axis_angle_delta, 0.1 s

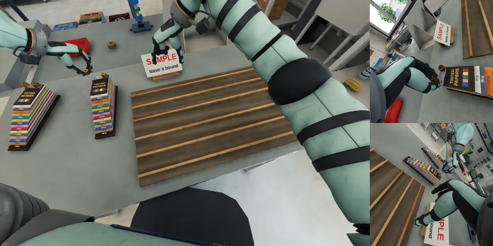R 545 133 152, 0 0 -100, -16 99 0, 50, tips 13 -3 104, 12 82 105, 5 36 62. L 508 425 117, -1 -1 -100, -91 41 0, 10, tips 13 -28 104, 20 -50 105, 5 -52 105. Base. Head 9 49. Camera 179 14 424, 48 10 -87, 15 -99 -3

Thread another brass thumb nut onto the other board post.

right position: -0.1 0.0 0.0; gripper: 5.0; thumb: -0.1 0.1 0.0; index: 0.0 0.0 0.0; middle: 0.0 0.1 -0.1
left position: 0.9 -0.2 -0.6; rotation: 0.64 -0.45 0.62 0.8; gripper: 0.0; thumb: 0.0 -0.8 -0.3; index: -0.1 0.4 -0.1; middle: 0.0 0.5 -0.2
base: 0.0 0.0 0.0
